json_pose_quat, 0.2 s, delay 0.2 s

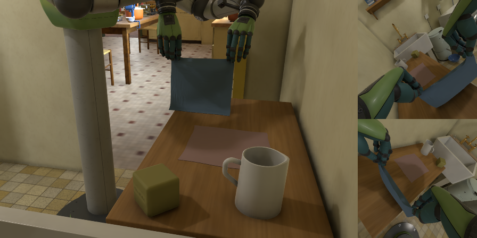R 462 44 967, -12 23 -97, 71 -66 -25, 0, tips 17 43 124, 22 51 126, 1 51 127, -12 47 122, -27 49 109. L 625 124 970, -4 -19 -98, -30 94 -17, 0, tips 12 -44 124, 21 -49 125, 5 -52 126, -12 -47 122, -28 -49 110. Camera 1149 -761 1183, -59 71 -39, 77 64 0
{"right": {"position": [0.462, 0.044, 0.967], "rotation": [0.132, -0.910, -0.393, 0.008], "gripper": 0.000, "thumb": [0.017, 0.043, 0.124], "index": [0.022, 0.051, 0.126], "middle": [0.001, 0.051, 0.127], "ring": [-0.012, 0.047, 0.122], "little": [-0.027, 0.049, 0.109]}, "left": {"position": [0.625, 0.124, 0.970], "rotation": [0.033, 0.149, -0.984, 0.090], "gripper": 0.000, "thumb": [0.012, -0.044, 0.124], "index": [0.021, -0.049, 0.125], "middle": [0.005, -0.052, 0.126], "ring": [-0.012, -0.047, 0.122], "little": [-0.028, -0.049, 0.110]}}

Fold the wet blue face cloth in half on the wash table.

{"right": {"position": [0.438, 0.091, 0.908], "rotation": [0.133, -0.910, -0.393, 0.008], "thumb": [0.020, 0.075, 0.105], "index": [0.018, 0.029, 0.114], "middle": [0.005, 0.039, 0.119], "ring": [-0.012, 0.048, 0.122]}, "left": {"position": [0.600, 0.171, 0.913], "rotation": [0.033, 0.148, -0.984, 0.091], "thumb": [0.020, -0.079, 0.105], "index": [0.019, -0.030, 0.116], "middle": [0.005, -0.038, 0.119]}}
